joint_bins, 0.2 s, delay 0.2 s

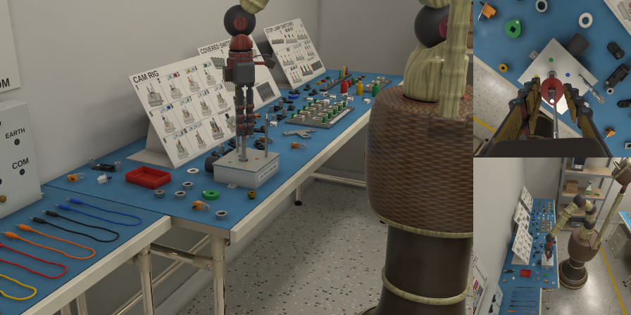R joints -29 18 26 102 0 34 -12, 489 250 158, -1 -1 -100, 66 -75 0, 38. Torso joints 281. Base. Camera -137 1559 615, 41 -84 -35, -90 -43 -2

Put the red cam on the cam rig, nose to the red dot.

128 137 132 124 128 119 128 57 128 128 128 128
